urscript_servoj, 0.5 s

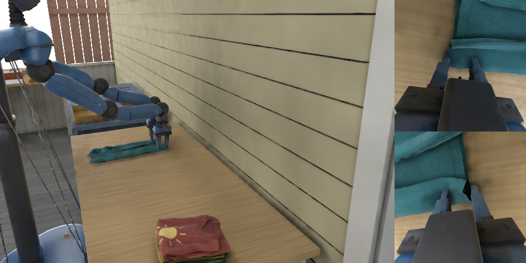R joints -11 45 42 2 -88 -75, 658 -94 19, -3 4 -100, 100 -7 -3, 40. L joints -16 56 19 2 -77 -78, 666 38 21, -5 -3 -100, -100 7 5, 40. Torso joints 667. Base. Camera -13 -1864 753, 43 84 -33, 89 -46 -3
servoj([-0.1913, 0.7785, 0.7307, 0.0436, -1.5330, -1.3132]) # right
rq_move(148) # right
servoj([-0.2787, 0.9848, 0.3278, 0.0436, -1.3499, -1.3677]) # left
rq_move(148) # left
set_torso([0.667])
set_base([0.000, 0.000, 0.0000])

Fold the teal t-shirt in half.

servoj([-0.1898, 0.7843, 0.7007, 0.0440, -1.5094, -1.3157]) # right
servoj([-0.2779, 1.0315, 0.2178, 0.0446, -1.2841, -1.3715]) # left
set_base([0.000, 0.000, -0.0001])
